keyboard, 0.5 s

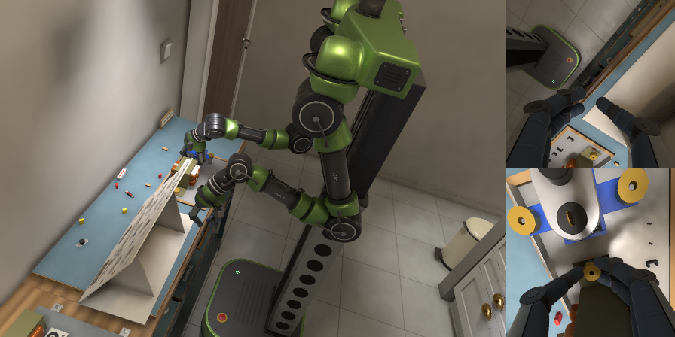R -47 965 1159, 0 100 1, 91 0 -41, 13, tips 0 -16 145, 12 13 146, -12 15 146. L 34 881 787, 0 100 1, -93 0 -36, 14, tips 0 16 145, 12 -15 146, -12 -15 147. Base. Camera 1021, 13 62 77, 98 -21 0

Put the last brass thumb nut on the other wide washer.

R> z10 thumb 0 -17 5 index 0 15 3 middle 0 17 4
